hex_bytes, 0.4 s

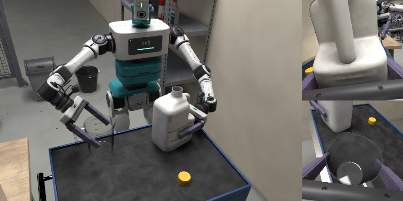R -170 696 781, 74 67 -10, -13 0 -99, 128. L 112 711 848, -78 5 -62, -63 1 78, 128. Camera 791, 2 56 83, 100 -4 0

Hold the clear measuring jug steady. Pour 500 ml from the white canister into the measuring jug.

7FF80080680080080050980A800800800800800500
